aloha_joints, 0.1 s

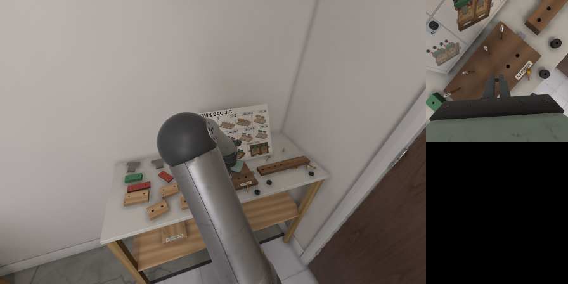R joints -30 34 -51 117 34 27 4, 533 -137 68, 24 -24 -94, -71 -71 0, 9. Torso joints 449. Base. Camera 16 123 676, 77 -25 -59, -31 -95 0
[-0.528, 0.591, -0.889, 2.034, 0.600, 0.468, 0.078, 0.08, 0.449, 0.000, 0.000, 0.000]

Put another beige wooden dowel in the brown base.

[-0.614, 0.603, -0.922, 2.050, 0.597, 0.479, 0.145, 0.00, 0.449, 0.000, 0.000, 0.000]
